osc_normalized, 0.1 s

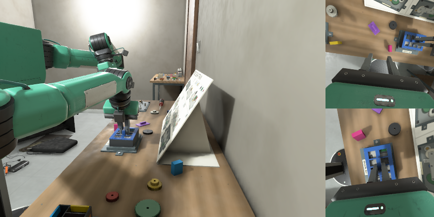R 523 -1 857, -1 40 -92, 100 0 -1, 11. L 435 186 973, 27 -4 -96, 0 -100 4, 43. Base. Camera 696 -688 1124, -5 97 -25, 100 6 2

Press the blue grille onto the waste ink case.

[0.000, 0.000, -0.006, 0.000, 0.000, 0.000, 1.00, 0.000, 0.000, 0.000, 0.000, 0.000, 0.000, 0.21, 0.000, 0.000, 0.000]
